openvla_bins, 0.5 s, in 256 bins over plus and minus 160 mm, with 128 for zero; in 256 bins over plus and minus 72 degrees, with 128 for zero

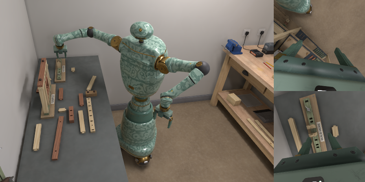R -684 -314 2059, -14 58 80, 97 -9 24, 56. L 172 214 1563, -7 80 59, 76 43 -49, 110. Base. Camera 2021, 7 -80 -60

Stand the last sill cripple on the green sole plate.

171 141 154 73 133 114 130 128 128 128 128 128 128 255 128 128 128
